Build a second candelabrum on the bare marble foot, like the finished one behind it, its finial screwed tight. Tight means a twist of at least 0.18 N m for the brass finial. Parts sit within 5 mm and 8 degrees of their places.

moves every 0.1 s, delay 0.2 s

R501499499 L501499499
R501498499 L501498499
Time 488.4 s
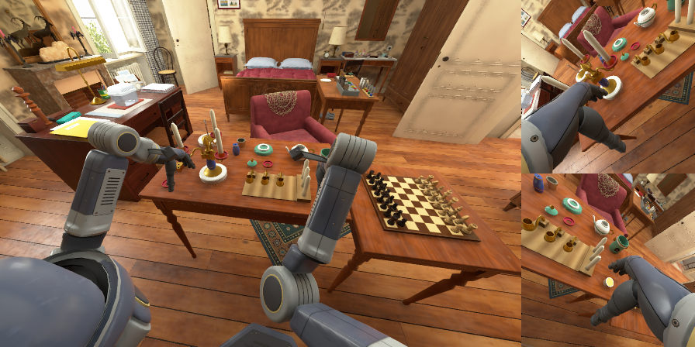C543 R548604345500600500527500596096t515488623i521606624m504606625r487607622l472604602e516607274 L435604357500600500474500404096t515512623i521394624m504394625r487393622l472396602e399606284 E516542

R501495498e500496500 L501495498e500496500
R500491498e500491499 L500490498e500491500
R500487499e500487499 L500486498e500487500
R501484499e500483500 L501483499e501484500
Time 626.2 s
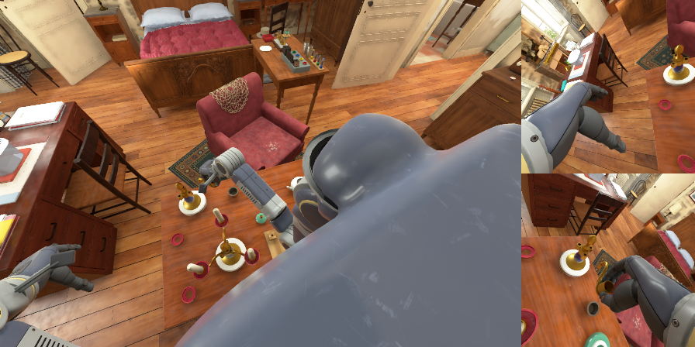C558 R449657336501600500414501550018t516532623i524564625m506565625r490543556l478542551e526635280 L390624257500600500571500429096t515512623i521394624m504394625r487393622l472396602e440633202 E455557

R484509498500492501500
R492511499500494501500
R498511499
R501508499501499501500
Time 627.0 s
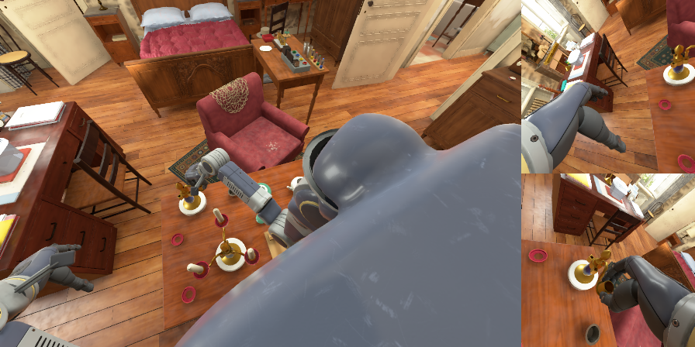C558 R439664335500600500406500535018t516532623i524564625m506565625r490543556l478542551e522634283 L390624257500600500571500429096t515512623i521394624m504394625r487393622l472396602e440633202 E455557

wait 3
R498500496503500495500
R496500493506501491500
R495500493507501492500
R497500494506501493500
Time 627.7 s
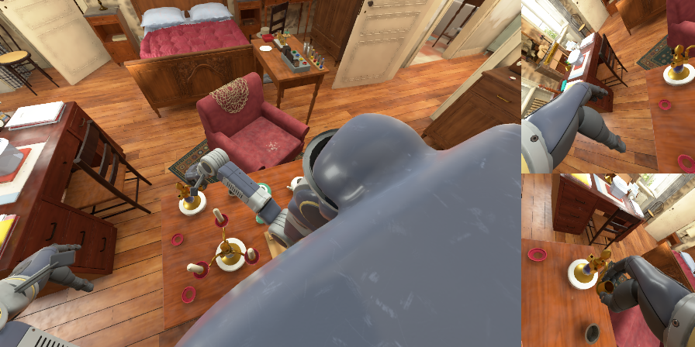C558 R438664335505600503407503536018t515532623i524564625m506565625r490543556l478542551e521634283 L390624257500600500571500429096t515512623i521394624m504394625r487393622l472396602e440633202 E455557

R499501497
R500502499501500499500
R501502499
hold
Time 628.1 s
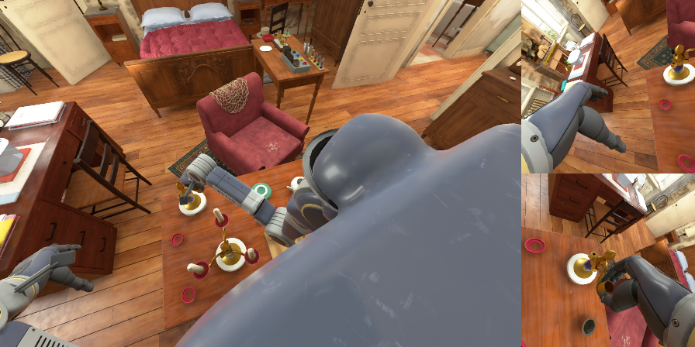C558 R437665333513599510408509537018t515532623i524564625m506565625r490543556l478542551e520634284 L390624257500600500571500429096t515512623i521394624m504394625r487393622l472396602e440633203 E455557

R500500498
R500501498500500501500
R502502501498500503500
R506504504495500506500
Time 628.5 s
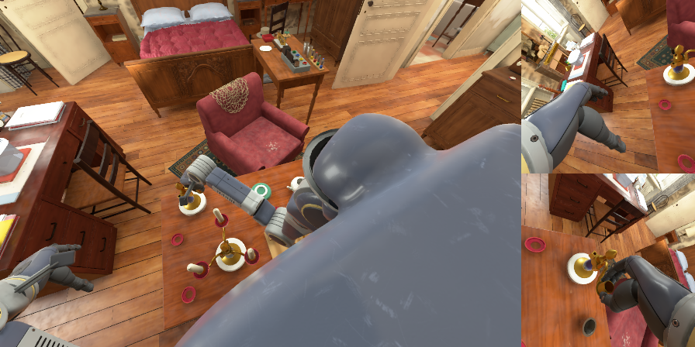C558 R437665333513599510408509537018t516532623i524564625m506565625r490543556l478542551e520634284 L390624257500600500571500429096t515512623i521394624m504394625r487393622l472396602e440633202 E455557

R509507505493499509500
R509507506493499510500
R506504504495500506500
hold
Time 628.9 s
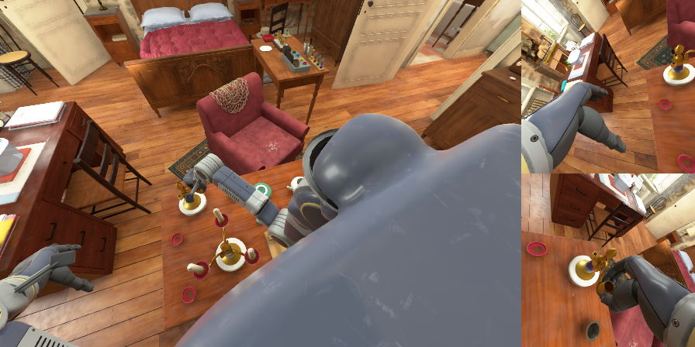C558 R439668334503600502407502536018t516532623i524564625m506565625r490543556l478542551e524635282 L390624257500600500571500429096t515512623i521394624m504394625r487393622l472396602e440633202 E455557

hold
hold
hold
hold
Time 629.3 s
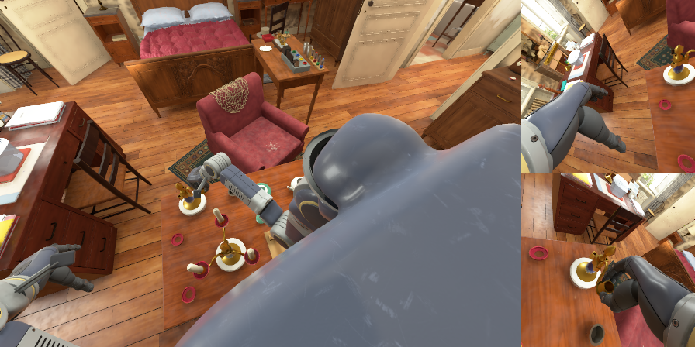C558 R439669335500600499407500536018t515532623i524564625m506565625r490543556l478542551e524635282 L390624257500600500571500429096t515512623i521394624m504394625r487393622l472396602e440633202 E455557

R501503499
R501508499
R501508499
R501506500
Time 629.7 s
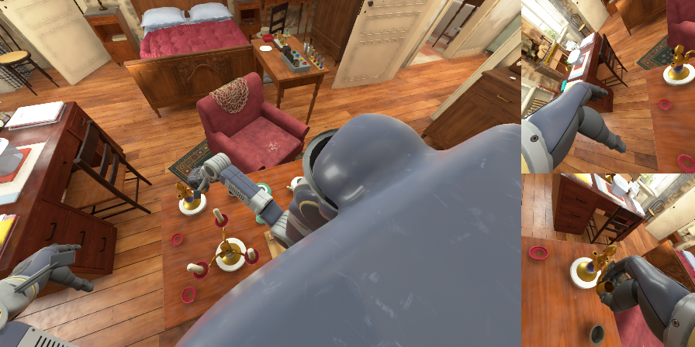C558 R439671335500600499407501536018t516532623i524564625m506565625r490543556l478542551e524635281 L390624257500600500571500429096t515512623i521394624m504394625r487393622l472396602e440633202 E455557

hold
hold
hold
R501499499
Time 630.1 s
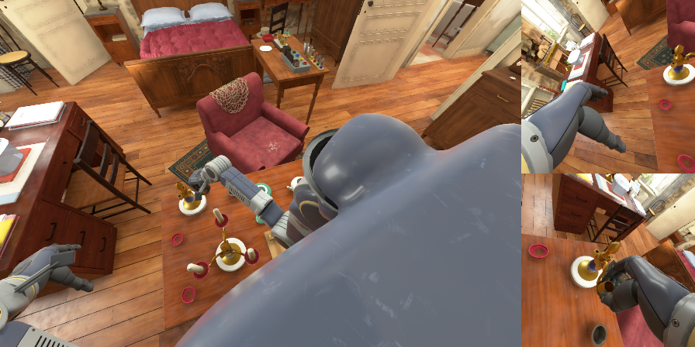C558 R439673335500600499407500536018t515532623i524564625m506565625r490543556l478542551e524635281 L390624257500600500571500429096t515512623i521394624m504394625r487393622l472396602e440633202 E455557

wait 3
Rt501513496i499493498m500492497
Rt499500500i500499500m500499500
R501498500t500499500i500502500m500501500
Rt500498500i500503500m500503500
Rt500497500i500504500m500504500
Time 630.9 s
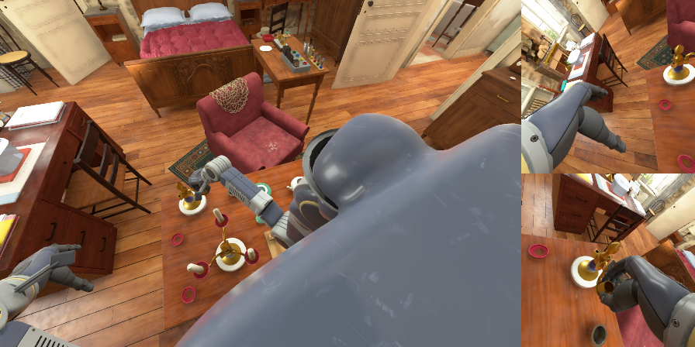C558 R439673335500600499407500536021t515530624i524565625m506566625r490543556l478542551e524635281 L390624257500600500571500429096t515512623i521394624m504394625r487393622l472396602e440633202 E455557

R501499499t500492500i500506500m500506500r500499502l500499501
Rt500492500r500500504l500499504
Rr500498506l500499503
R501499499r500499503l501499505
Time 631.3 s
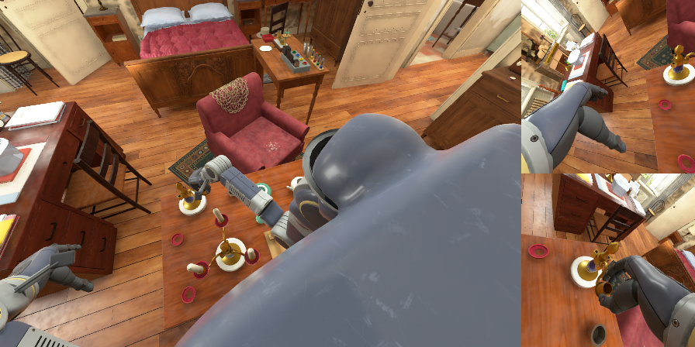C558 R439672335500600499407500536032t515524624i524571625m506572625r490542557l478541552e524635281 L390624257500600500571500429096t515512623i521394624m504394625r487393622l472396602e440633203 E455557

R501493499r500500502l501499504
R501485499r500500502l501499504
R503477498501498500500l500500502
R506472495501496500500t500500501r500500502
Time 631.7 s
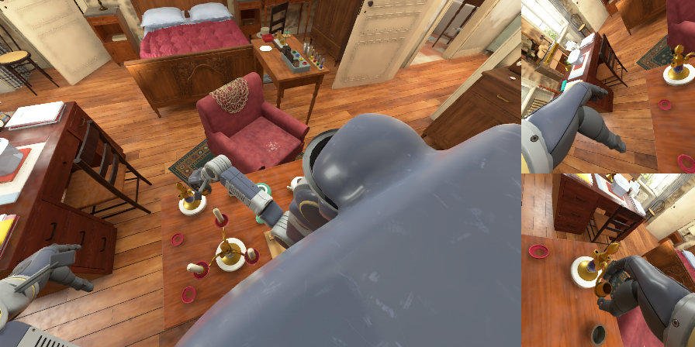C558 R439670335500600499407500536038t515520624i524573625m506573625r490542562l479539558e524635282 L390624257500600500571500429096t515512623i521394624m504394625r487393622l472396602e440633202 E455557

R509471491500495500500r500500502l500500501
R511472489500495500500
R511477490500495500500r500499501
R508483492500496500500r500499501
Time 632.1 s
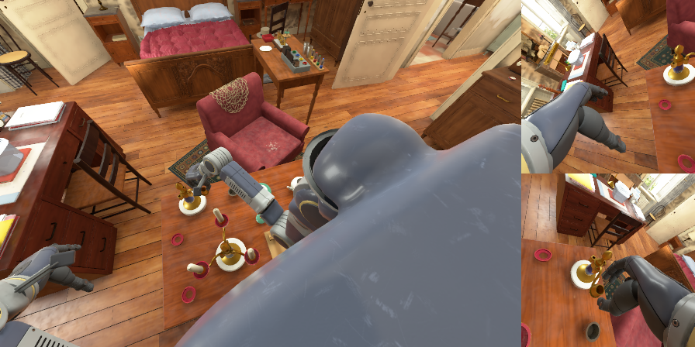C558 R442658332500600500405500530038t515520624i524573625m506573625r490541565l478539559e524635282 L390624257500600500571500429096t515512623i521394624m504394625r487393622l472396602e440633202 E455557

R505491496
hold
hold
hold
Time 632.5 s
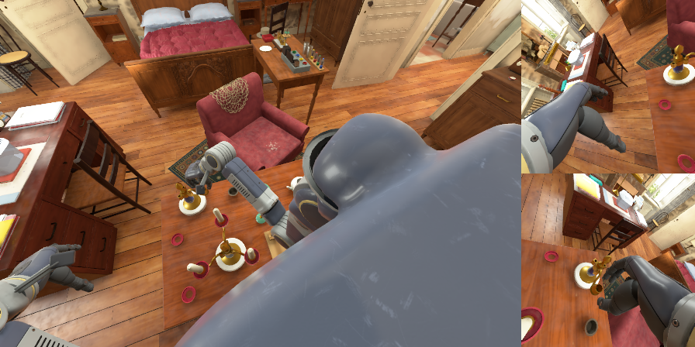C558 R445652330500600500403500526038t515520625i524573625m506573625r490540566l478539560e524635282 L390624257500600500571500429096t515512623i521394624m504394625r487393622l472396602e440633203 E455557

B500500501
B499495510
B497486527
B495478544
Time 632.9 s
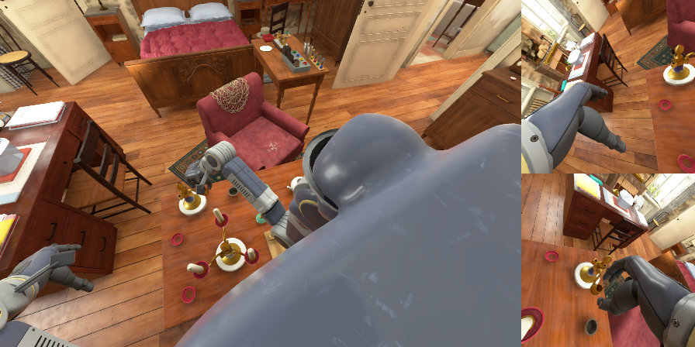C558 R445653330500600500404500526038t515520625i524573625m506573625r490540566l478539560e525635282 L391624257500600500571500429096t515512623i521394624m504394625r487393622l472396602e440633203 E455557

B493472555
B493470559
B493471556
B495477546
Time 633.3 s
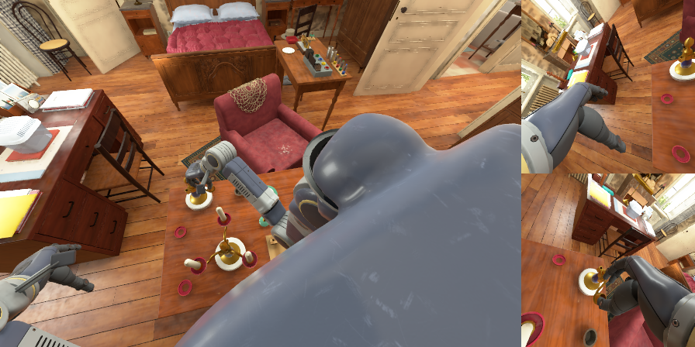C558 R445652330500600500404500526038t515520625i524573625m506573625r490540566l478539560e524635282 L391624257500600500571500429096t515512623i521394624m504394625r487393622l472396602e440633203 E455557

B496485531
B499494513
hold
hold
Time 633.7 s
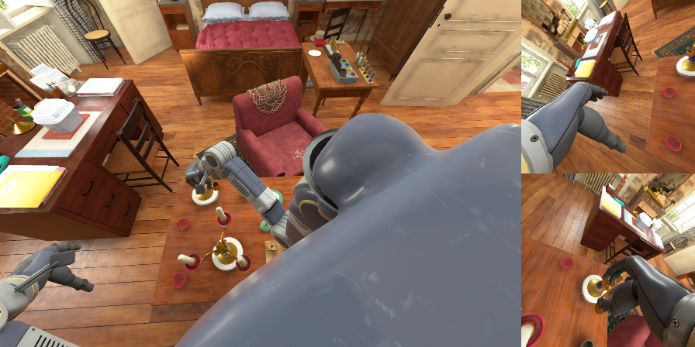C558 R444653330500600500404500526038t515520625i524573625m506573625r490540566l478539560e523635281 L390624257500600500571500429096t515512623i521394624m504394625r487393622l472396602e438633202 E455557

hold
hold
hold
hold
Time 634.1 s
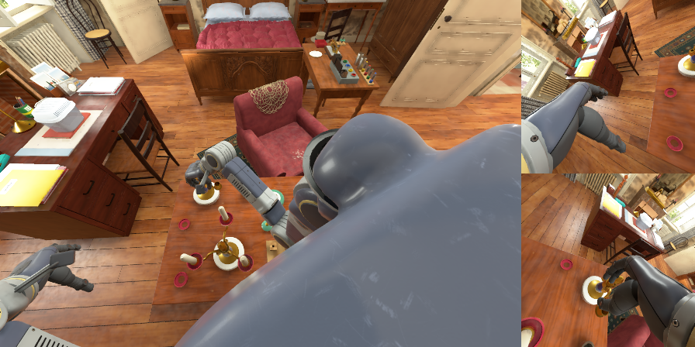C558 R445652330500600500404500526038t515520625i524573625m506573625r490540566l478539560e525635282 L391624257500600500571500429096t515512623i521394624m504394625r487393622l472396602e440633203 E455557

hold
hold
hold
R510500497t500499500i500502500m500501500
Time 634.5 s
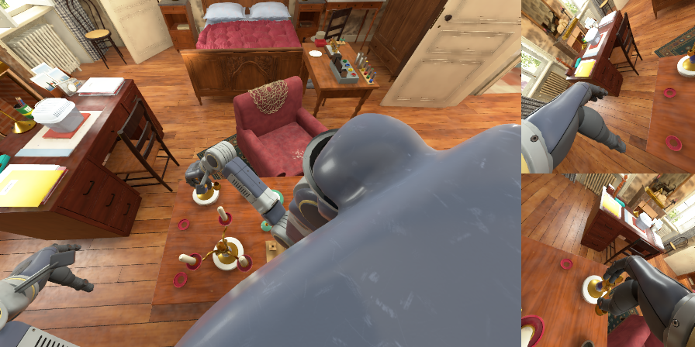C558 R445653330500600500404500526038t515520625i524573625m506573625r490540566l478539560e524635282 L390624257500600500571500429096t515512623i521394624m504394625r487393622l472396602e440633202 E455557

R521500494
R530502492500499500500
R535503490500498500500
R541506488500496500500
